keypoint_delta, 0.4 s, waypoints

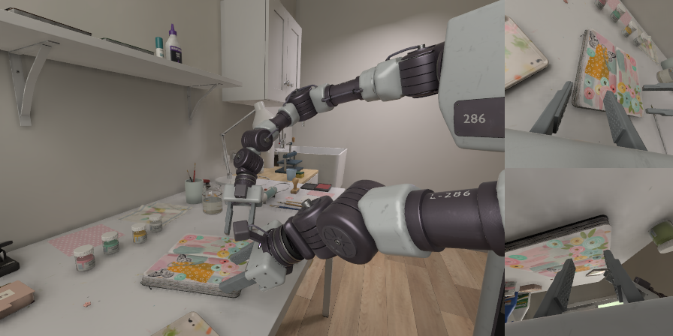R -38 293 612, -12 77 -63, 98 -1 -19, 50. L -44 293 439, -67 62 41, 24 -34 91, 54. Camera 339, 0 18 98, 100 0 0

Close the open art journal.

R500517498 L500512505
